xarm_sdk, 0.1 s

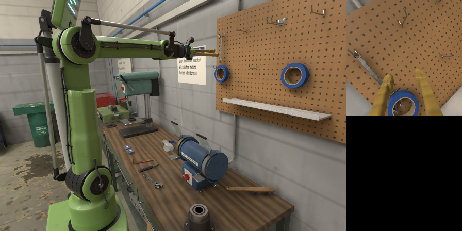R 836 185 796, 96 -27 -8, -28 -87 -40, 46. Camera 41 -761 744, 45 86 -26, 88 -48 -5
arm.set_servo_cartesian([836.1, 184.8, 796.5, -101.2, -65.7, -95.6])
arm.set_gripper_position(410)

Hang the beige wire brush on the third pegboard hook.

arm.set_servo_cartesian([822.0, 154.6, 768.0, -107.1, -56.3, -96.4])
